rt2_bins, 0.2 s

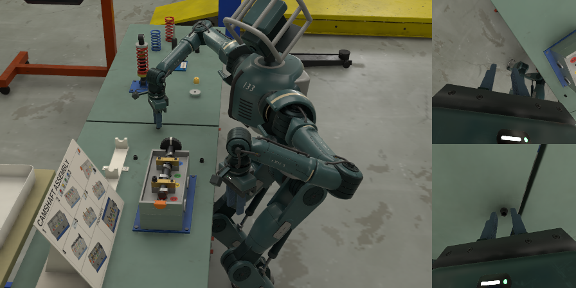R 336 -386 29, 0 -1 -100, 7 -100 1, 29. L 298 451 242, 0 0 -100, 30 -96 0, 33. Base. Camera 727 1570 1229, -26 -79 -55, -95 30 2

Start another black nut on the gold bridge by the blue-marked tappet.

0 127 128 120 128 128 135 188 128 128 128 128 128 128 179 128 128 128
